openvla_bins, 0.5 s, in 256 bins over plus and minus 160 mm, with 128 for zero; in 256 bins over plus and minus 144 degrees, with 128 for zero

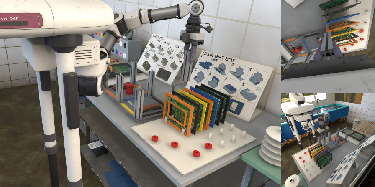R 224 -166 1132, -6 91 41, 52 38 -76, 30. Base. Camera 1405, 6 -91 -41

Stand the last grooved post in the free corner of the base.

95 113 147 128 128 128 0 128 128 128
